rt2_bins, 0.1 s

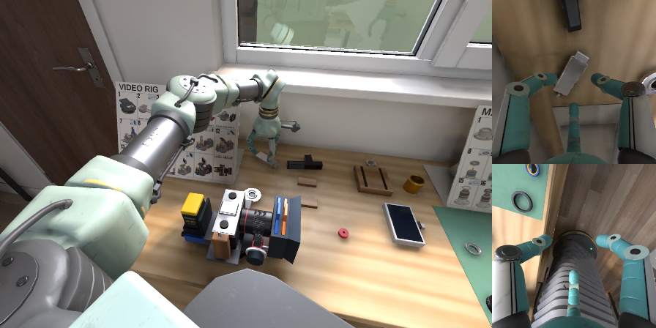R 355 -398 191, -1 0 -100, -98 -17 1, 78, tips 0 -47 147, 41 23 147, -41 24 146. L 649 321 56, 0 0 -100, -66 -76 0, 61, tips 0 39 147, 33 -19 147, -33 -19 147. Base. Head 33 43. Camera 95 44 575, 61 40 -68, 54 -84 0

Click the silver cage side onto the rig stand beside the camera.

0 128 128 128 128 128 128 115 128 128 128 128 128 128 128 128 128 128 128 120 128 128 128 146 128 128 128 128 128 128 128 128 128 128 128 128 128 128
